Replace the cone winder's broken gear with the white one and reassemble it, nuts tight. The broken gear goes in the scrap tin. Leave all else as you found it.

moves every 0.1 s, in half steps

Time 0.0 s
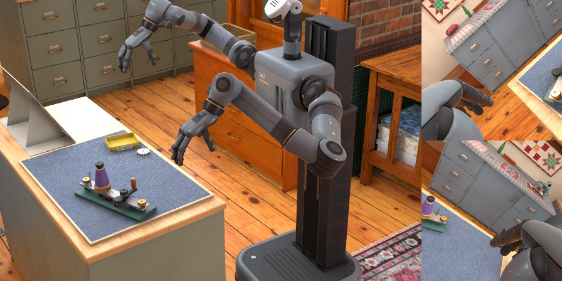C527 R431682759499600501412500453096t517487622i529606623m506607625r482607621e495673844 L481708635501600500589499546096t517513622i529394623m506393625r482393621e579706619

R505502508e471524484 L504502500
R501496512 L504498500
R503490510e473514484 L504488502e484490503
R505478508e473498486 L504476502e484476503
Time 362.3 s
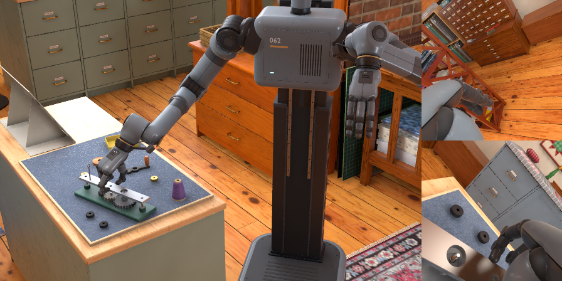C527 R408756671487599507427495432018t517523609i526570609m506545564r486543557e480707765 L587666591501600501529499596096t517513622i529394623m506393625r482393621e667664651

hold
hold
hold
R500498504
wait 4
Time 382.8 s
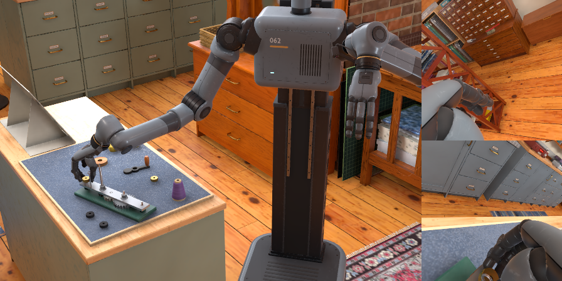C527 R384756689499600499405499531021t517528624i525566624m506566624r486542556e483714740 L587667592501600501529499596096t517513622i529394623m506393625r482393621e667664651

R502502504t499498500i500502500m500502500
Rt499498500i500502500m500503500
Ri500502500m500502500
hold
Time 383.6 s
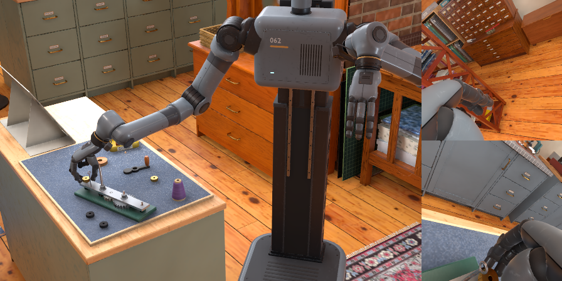C527 R384755689499600500401499488027t516525624i525568624m506568624r487542561e482713749 L587667592501600501529499596096t517513622i529394623m506393625r482393621e667664651

R502500506498392498500t501500500r500499505
R502500504498390498500r500499504
R502500502498390500500
R502502504498398500500
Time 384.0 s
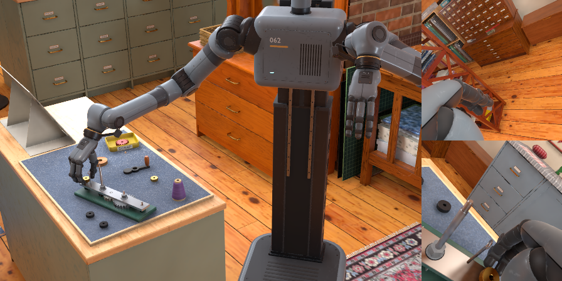C527 R384755689499600500434499425028t517525624i526569624m506569624r487541566e472702765 L587667592501600501529499596096t517513622i529394623m506393625r482393621e667664651

R500500504498404498500
R500496502498434498500
hold
R504498502
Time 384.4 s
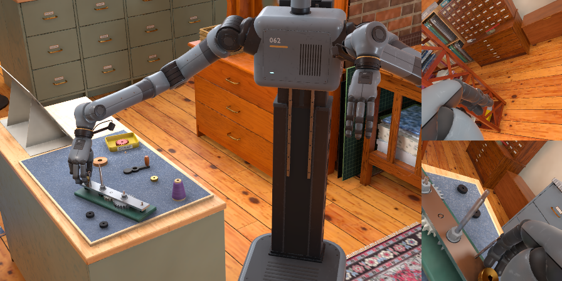C527 R384755689499600499476499403028t517525624i526569624m506569624r487541566e463693764 L587667592501600501529499596096t517513622i529394623m506393625r482393621e667664651

R504498502498500500500
hold
Rt500502500m500499500
Rt500505500i500496500m500495500
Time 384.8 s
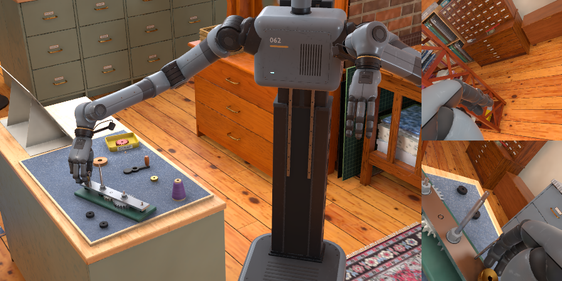C527 R384755689499600499476498403027t517526624i526569624m506569624r487541566e463693764 L587667592501600501529499596096t517513622i529394623m506393625r482393621e667664651

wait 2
Rt500502499i500501500m500500499
Rt500507498i500499500m500498499r500500499
Rt501512497i500496499m500496498r500500497
Rt501512497i500495499m500495499
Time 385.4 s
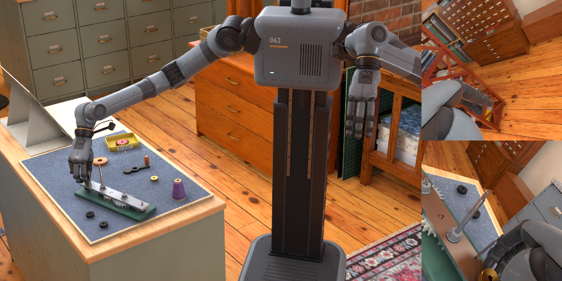C527 R384755689499600499476499403019t517530623i525566624m506565624r487541564e463693764 L587667592501600501529499596096t517513622i529394623m506393625r482393621e667664651

R504500502500502500500t501512497i500494499m500494498r500500497
R504502502500532500500r500500497e520532480
R504502502500572498500t501512497m500493498e545556486
R504502502500596500500m500494498r500500497
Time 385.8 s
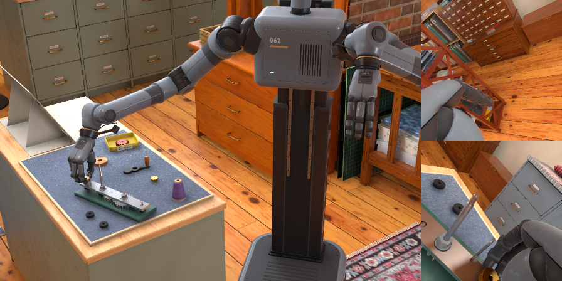C527 R384755689500600499443499418019t516530623i525566625m506565624r487541561e469699764 L587667592501600501529499596096t517513622i529394623m506393625r482393621e667664651

R504502500500606502500t502512497r500500497
R502502500500608502500
R502502500500608500500r500501498
R502500500502608500500
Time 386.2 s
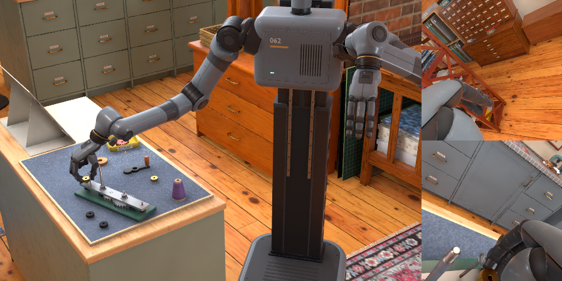C527 R384755689500600498403500474019t517530623i525566625m506565624r487541558e481711755 L587667592501600501529499596096t517513622i529394623m506393625r482393621e667664651

R500502500502608502500
R502500502502582502500r500501499
R502500502502538502500t502512497
Rt501505499i500498499m500497499
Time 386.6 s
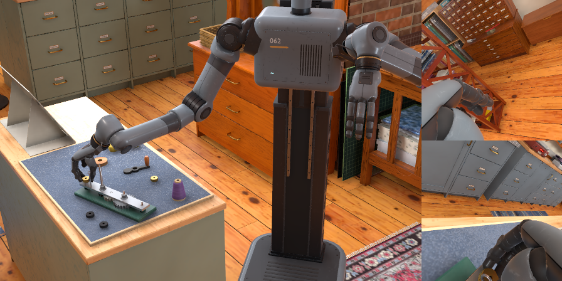C527 R384756689499600498405500531019t517530624i525565625m506565624r486542557e483714739 L587667591501600501529499596096t517513622i529394623m506393625r482393621e667664651

Rt500499500i500501500m500499500r500499501
R502500504500470500500t500499500m500501500
R502502504500426498500t500499500i500502500m500502500
R502502504500400498500t500498500i500502500m500503500
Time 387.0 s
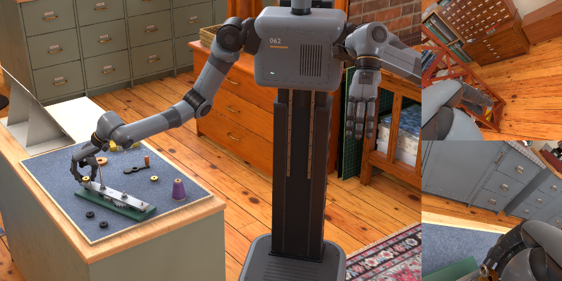C527 R384756689500600499400500496023t517528624i525568625m506566624r487541558e483714746 L587667591501600501529499596096t517513622i529394623m506393625r482393621e667664651

R502500504500392500500t500498500i500503500m500503500e464466573
R502500504498392500500t500498500i500502500m500502500
R502500504498392500500t500501500i500499500m500499500r500499505
R502500506498394498500i500499500m500499500r500499509
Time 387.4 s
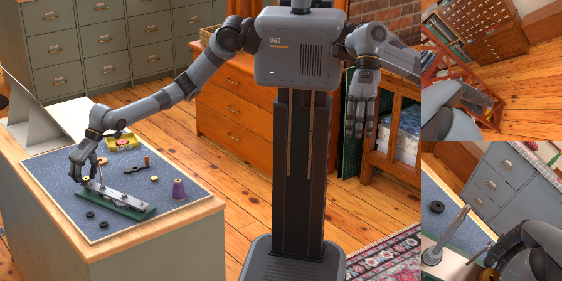C527 R384755689499600500435500424026t517526624i526569625m506568624r487541561e475704763 L587667592501600501529499596096t517513622i529394623m506393625r482393621e667664651

R500500506498394498500t500506499i500497500m500498500r500499507e424438484
R500498504496420500500t500503500i500496500m500499500r500500504
R502496500496462500500t500504499i500498499m500498499
Rt501508498i500496499m500496499r500501498
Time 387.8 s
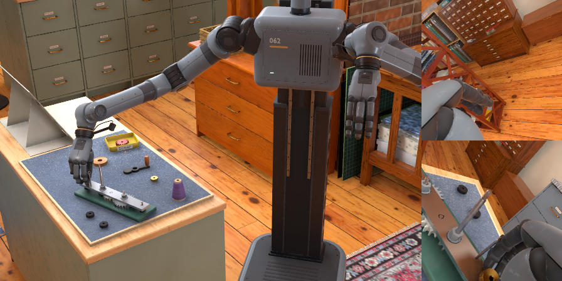C527 R384755689498600499476499403021t517528624i525566624m506567624r487540566e465696763 L587667592501600501529499596096t517513622i529394623m506393625r482393621e667664651

Rt501514496i500495499m500494498r500500497
R502500502500522498500
R502500502500562498500r500500497
R504500502500590500500i500495499r500500497
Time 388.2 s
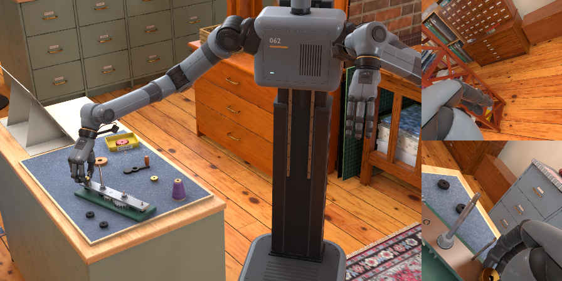C527 R384755689500600499447499415019t517531623i525566625m506566624r487541562e468698765 L587667592501600501529499596096t517513622i529394623m506393625r482393621e667664651

R504500500500598502500e550556468
R502500498500602502500m500494498r500500497
R500500500500606502500
R500498500500608500500
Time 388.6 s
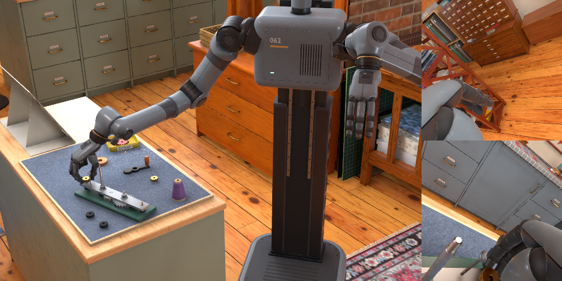C527 R384755689500600498406499467019t517530623i525566625m506565624r487541559e480710757 L587667592501600501529499596096t517513622i529394623m506393625r482393621e667664651

R500500500502608500500r500501498
R500500502502594502500
R502498502502554502500
R502498504502518500500t501508498i500497499m500497499
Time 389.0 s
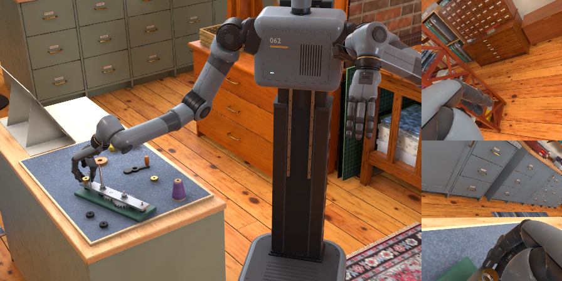C527 R384756689499600498405499531019t516530623i525565625m506565624r487542558e483714740 L587667591501600501529499596096t517513622i529394623m506393625r482393621e668664651

Rt500502500i500499500m500499500
R502498504500486500500t500499500i500501500m500501500r500500501
R502500504500446500500t500499500i500502500m500502500
R502500504500408498500t500499500i500502500m500502500e481484568
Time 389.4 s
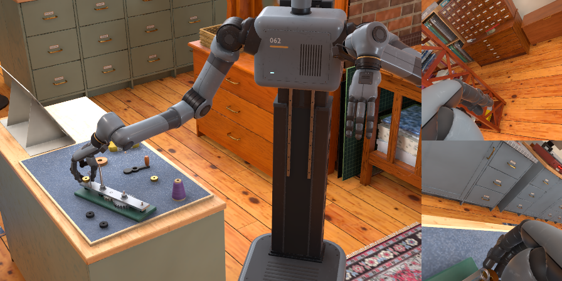C527 R384756689499600499400499504023t516527624i525567625m506567624r487542558e483714745 L587667591501600501529499596096t517513622i529394623m506393625r482393621e667664651

R504502506500394498500t500499500i500503500m500502500
R502502506500392500500i500502500
R502502504498390500500t500498500r500499500
R502502504498392498500t501503500i500495500m500496500r500499508
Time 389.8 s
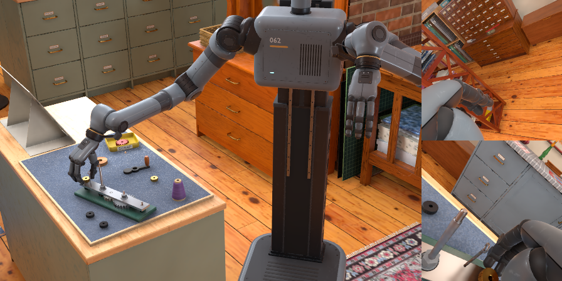C527 R384755689499600500429499430026t516526624i526569625m506568624r487541559e475705763 L587667592501600501529499596096t517513622i529394623m506393625r482393621e667664651

R502502504498396498500t501504500i500498500m500499500
R502498504498406498500t500503500i500498500m500499500
R502496504496444498500t500503499i500498499m500499499
R502496502496480498500t500507498i500495499m500496499r500500499
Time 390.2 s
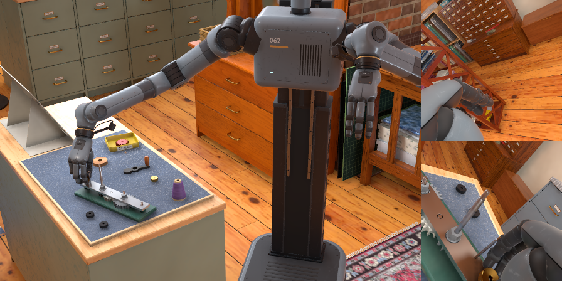C527 R384755689499600499475499403021t517529624i525567625m506567624r487541566e464694764 L587667592501600501529499596096t517513622i529394623m506393625r482393621e667664651

Rt501512496i499493498m500494498r500500497
R504500500500506500500t501509498i500495499m500497499e498510474
R504500500500540500500m500497499r500500497e526538480
R504500500500578500500t501509498i500495499r500500497
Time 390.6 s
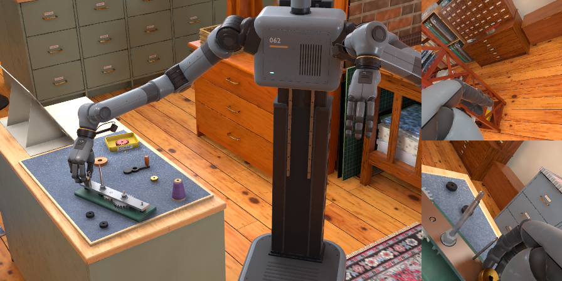C527 R384755689500600499456499410019t517530623i525566625m506565624r487541563e467697764 L587667592501600501529499596096t517513622i529394623m506393625r482393621e667664651

R504500500500598500500t501511497m500496499e552558476
R504500498500606500500t501512497i500494499r500500497
R504500498500610502500m500495498
R502500500500610502500t502512497r500501497
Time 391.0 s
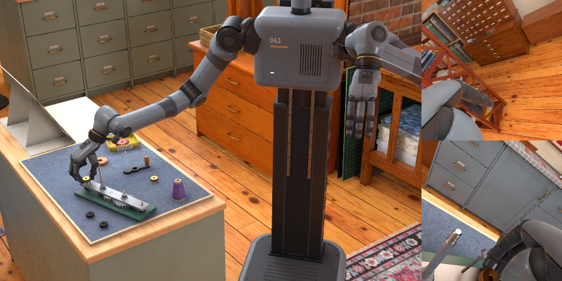C527 R384755689500600498405500469019t516530623i525566625m506565624r487541560e479710758 L587667592501600501529499596096t517513622i529394623m506393625r482393621e667664651

R502500500500610502500
R502498500502606502500
R502498500502572502500r500501498
Rt502510497m500496499r500501499
